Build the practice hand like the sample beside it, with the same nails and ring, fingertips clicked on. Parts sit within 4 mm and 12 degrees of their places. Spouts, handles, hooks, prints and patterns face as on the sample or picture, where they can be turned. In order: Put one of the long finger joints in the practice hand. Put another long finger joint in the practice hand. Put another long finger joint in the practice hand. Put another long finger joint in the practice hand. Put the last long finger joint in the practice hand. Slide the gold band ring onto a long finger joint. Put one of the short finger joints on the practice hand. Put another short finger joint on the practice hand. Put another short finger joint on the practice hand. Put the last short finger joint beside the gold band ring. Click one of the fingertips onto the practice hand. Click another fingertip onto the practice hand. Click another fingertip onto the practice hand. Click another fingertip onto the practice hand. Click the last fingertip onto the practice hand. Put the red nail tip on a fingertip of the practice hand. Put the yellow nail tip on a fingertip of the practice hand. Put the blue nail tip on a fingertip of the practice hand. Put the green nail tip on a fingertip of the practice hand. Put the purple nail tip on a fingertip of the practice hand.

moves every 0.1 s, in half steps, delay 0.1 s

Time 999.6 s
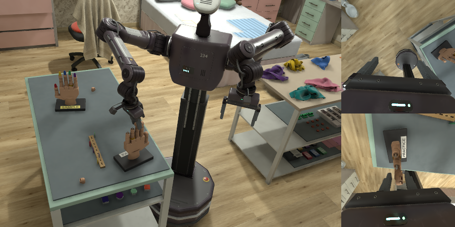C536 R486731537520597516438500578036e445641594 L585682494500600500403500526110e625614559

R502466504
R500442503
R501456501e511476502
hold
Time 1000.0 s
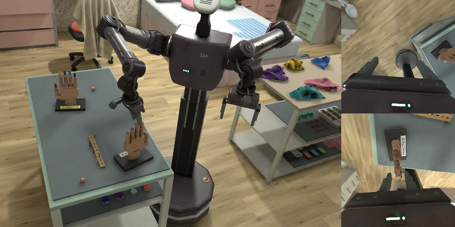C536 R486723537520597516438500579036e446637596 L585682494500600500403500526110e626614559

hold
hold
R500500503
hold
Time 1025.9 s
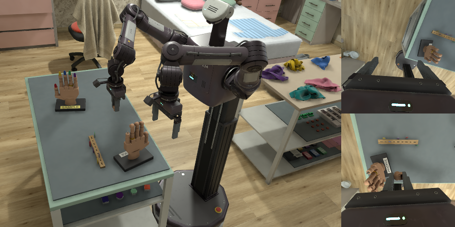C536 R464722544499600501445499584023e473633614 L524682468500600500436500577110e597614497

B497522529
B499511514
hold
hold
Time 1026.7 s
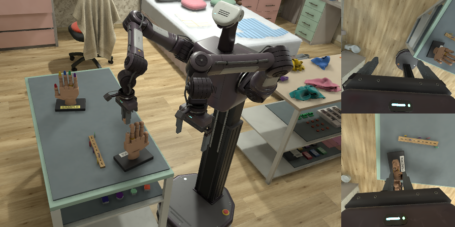C536 R474722531500600500439500580023e476633603 L538682459500600500430500572110e607614493

hold
hold
R498500506
hold
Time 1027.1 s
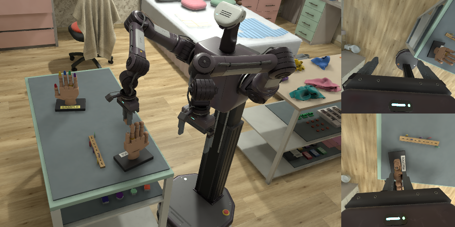C536 R475722530500600500439500580023e476633603 L539682458500600500430500572110e607614493

R504508501500498500500
R507520498500494500500
R504526498500494500500
R501522501
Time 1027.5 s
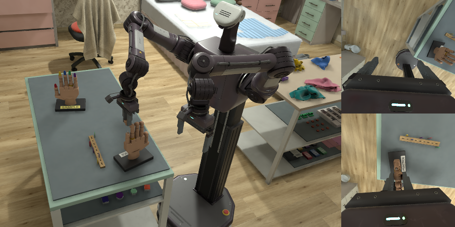C536 R475725530500600500437500578023e476635602 L539682458500600500430500572110e607614493

R500514503
hold
hold
hold
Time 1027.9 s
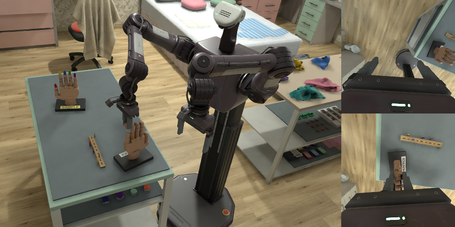C536 R475728530500600500437500578023e475636602 L539682458500600500430500572110e607614493

R504500501
R506514500
R506526500500498500500
R501524501
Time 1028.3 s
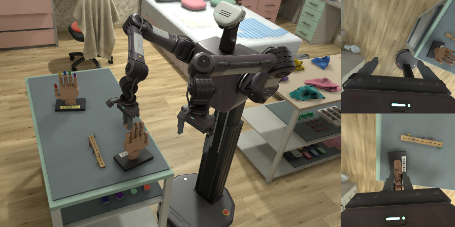C536 R476730529500600500437500577023e475637601 L539682458500600500430500572110e607614493

R501518501
R501520501
R503524503
R503530503
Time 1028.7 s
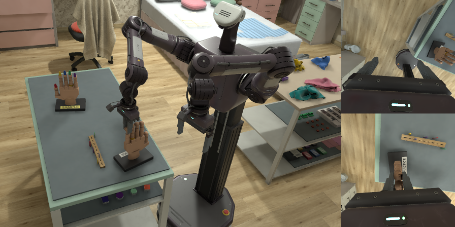C536 R475734529500600500436500577023e474639600 L539682459500600500430500572110e607614493

R503536503
R503536503
hold
hold
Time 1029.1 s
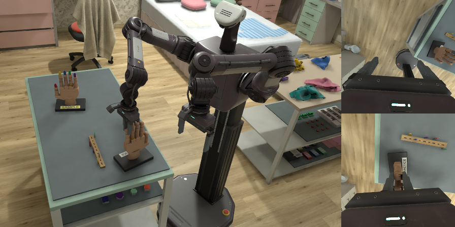C536 R475735529499600499436500577023e474640600 L539682459500600500430500572110e606614493

hold
R503516503
R503502503501500499513
R503500503
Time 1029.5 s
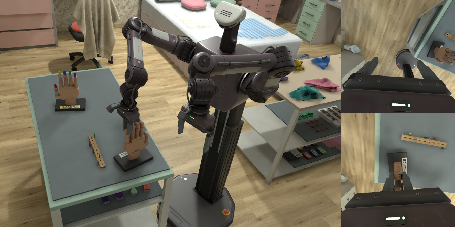C536 R475735529500600500436500577023e474640600 L539682459500600500430500572110e606614493

hold
hold
hold
hold
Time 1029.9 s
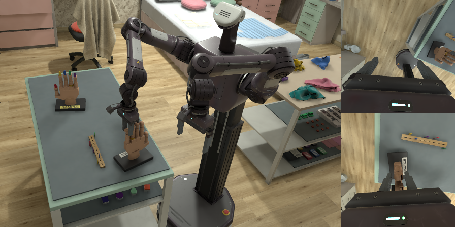C536 R475736529500600500436500577036e474640600 L539682458500600500430500572110e607614493

R500492503
R496464504500504500500
R486440509500512500479e509474511
R460456521500534500500e501484520
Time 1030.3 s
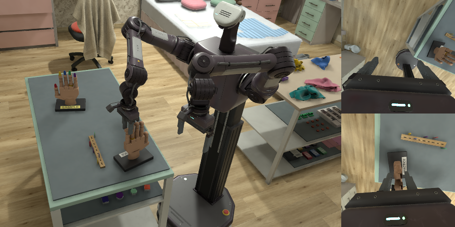C536 R475730529500600500438500579036e475637602 L539682458500600500430500572110e607614493

R433490534500556500500e490508523
R415534539500568500500
R409570542500572500500
R412588542500570500500
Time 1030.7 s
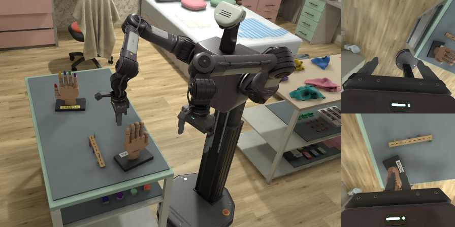C536 R459732536500600500477500597015e470643608 L539682459500600500430500572110e607614493

R417592539500568500500
R423592536500566503500
R424592537500564503500
R427588534499562501500
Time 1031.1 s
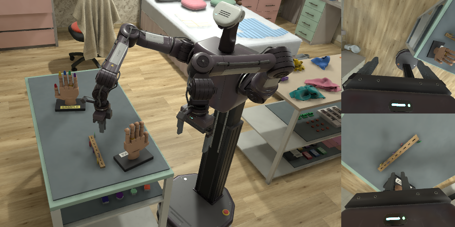C536 R440753545500600500530500596015e466657609 L539682459500600500430500572110e607614493

R431582533499556501500
R449564524499542501500
R471544515500526500500
R489522506500512500500
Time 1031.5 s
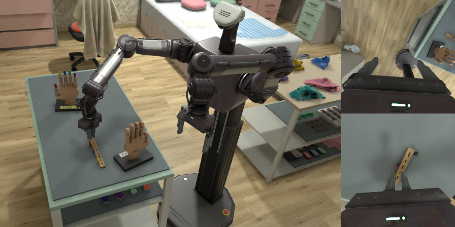C536 R426770551501600500563500578015e465668607 L538682459500600500430500572110e607614493

hold
hold
hold
hold
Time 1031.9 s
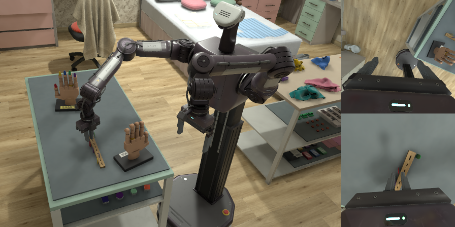C536 R426772551501600500565500576015e465668607 L539682459500600500430500572110e607614493

hold
R503498500
R504498498
hold
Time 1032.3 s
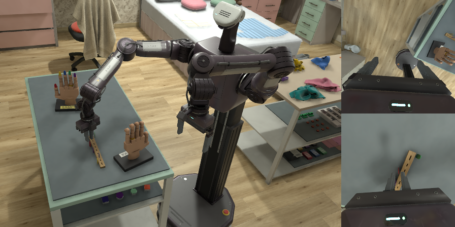C536 R426772551501600500565500576015e465668606 L539682459500600500430500572110e607614493

hold
hold
R503502505499516501500
R502508507500530503500
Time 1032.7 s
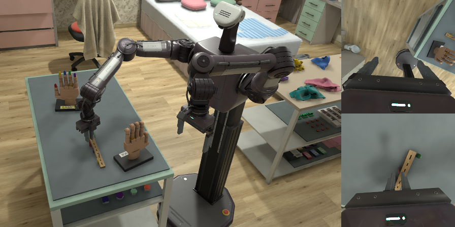C536 R426772551500600499569500572015e465669607 L539682459500600500430500572110e607614493

R502516507501520501500
R503520503500506500500
R503520500
R504520501500500500485
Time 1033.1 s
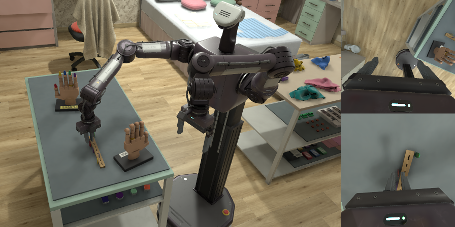C536 R426776552500600500575500566015e465672606 L539682459500600500430500572110e607614493

hold
hold
R501498501
R504494501500498500500
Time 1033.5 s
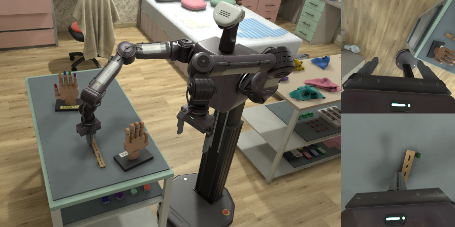C536 R426778552500600500575500566001e465673606 L539682459500600500430500572110e607614493

R514470502500492500500
R528442501500484500500
R557426499500468500500
R583420496500450500500
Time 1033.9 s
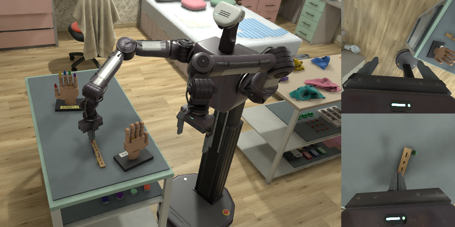C536 R432767551500600500565500576001e464666612 L538682459500600500430500572110e607614493

R595418496500442500500
R597416496500442500500
R597418496501442499500
R596418497501440499500
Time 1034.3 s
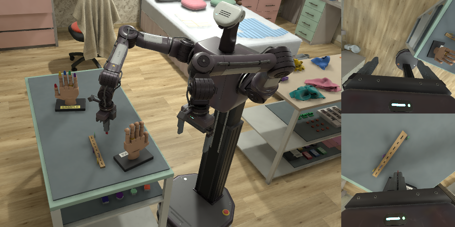C536 R453749550499600499526501597001e465655620 L539682459500600500430500572110e607614493

R595418496501440499500e514444499
R597418496501440499500e521432492
R600418495501440499500e525432490
R600422495501440499500e530432487
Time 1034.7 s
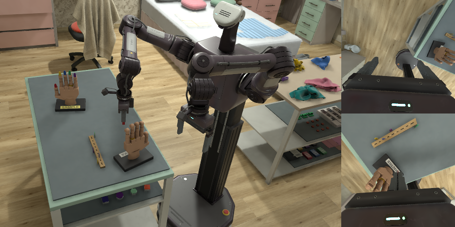C536 R474731549500600499480501598001e469642621 L539682459500600500430500572110e607614493

R599434497501440499500e529442483
R593454497500442500500
R571494496500456500500
R545534497501472499500
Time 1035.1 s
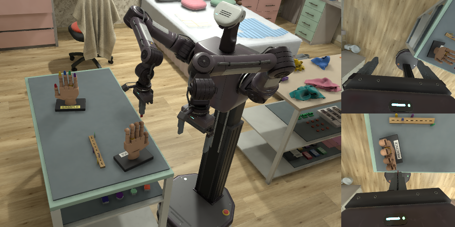C536 R493722548499600499443500582001e474633618 L539682459500600500430500572110e606614493

R521570500
R504588501
R501576501499500499500
R503554503
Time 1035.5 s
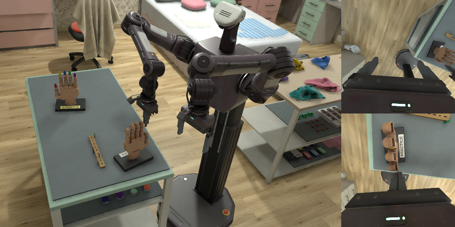C536 R495739548500600500438500579001e471640612 L538682458500600500430500572110e606614493

R503526503
hold
R501498501
hold
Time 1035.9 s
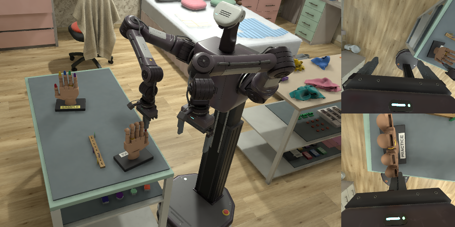C536 R495742548500600500438500579001e470642611 L539682459500600500430500572110e607614493

hold
hold
R500500503
hold
hold
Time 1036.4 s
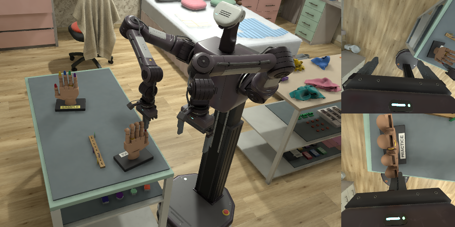C536 R495743548500600500438500579001e470642611 L539682458500600500430500572110e607614493

hold
R503498500
hold
R503502500
R503510500
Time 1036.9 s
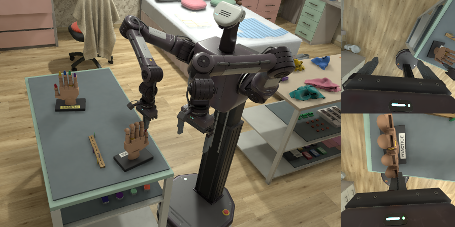C536 R495743548500600500438500579001e470642611 L539682458500600500430500572110e607614493

R501524501
R500532503
R500522503
hold
